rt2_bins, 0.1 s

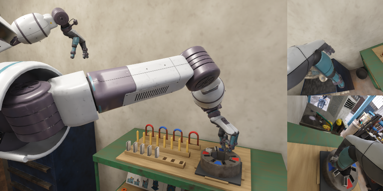R 682 -718 107, 1 1 -100, -64 -77 -1, 2, tips 22 41 153, 24 72 155, 9 56 79. L 771 179 592, 0 0 -100, -100 0 0, 119, tips 21 14 152, 30 -130 154, 6 -130 154. Base. Camera -310 -597 582, 93 30 -20, 30 -95 -3

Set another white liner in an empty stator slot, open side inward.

0 128 128 128 128 128 128 254 127 124 129 128 131 129 128 128 128 128 128 128 128 128 128 0 128 128 128 128 128 128 128 128 128 128 128 128
